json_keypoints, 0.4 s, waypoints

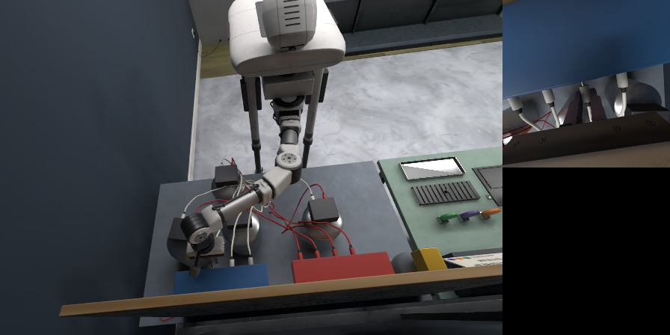R 826 -348 1075, 18 0 -98, 0 -100 0, 15. Base. Camera 1007 -155 1910, -54 -3 -84, 8 99 -9
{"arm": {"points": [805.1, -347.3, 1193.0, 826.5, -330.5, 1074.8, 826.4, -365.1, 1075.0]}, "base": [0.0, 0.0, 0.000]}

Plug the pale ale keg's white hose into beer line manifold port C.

{"arm": {"points": [820.3, -346.8, 1193.1, 842.6, -337.3, 1075.1, 842.6, -357.3, 1075.2]}, "base": [0.0, -0.1, 0.000]}
